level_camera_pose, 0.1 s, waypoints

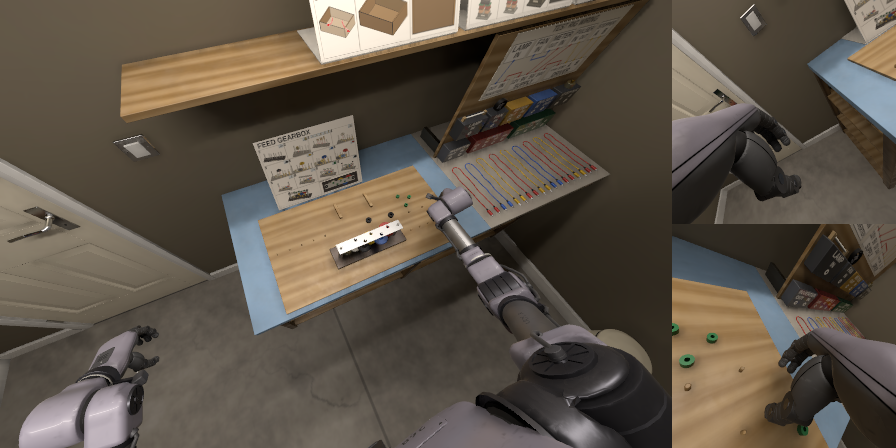R 433 800 507, 0 100 0, 51 0 86, 54, tips 15 12 125, 24 81 125, 5 81 126, -11 40 66, -27 38 59. L -477 665 -10, 0 100 0, 49 0 -87, 44, tips 15 -18 124, 23 -76 126, 5 -76 125, -13 -76 122, -34 -77 109. Base. Head -29 62. Camera 871, 0 88 47, 100 0 0
R608700377500600500551500586054t500500500i500500500m500500500r500500500l500500500 L381666247500600500549500413044t500500500i500500500m500500500r500500500l500500500 B500500500 E500500

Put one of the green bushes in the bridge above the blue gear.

R608700377500600500549500587054l499501499 L381666248500600500549500413044t500501500 B489516439 E500499
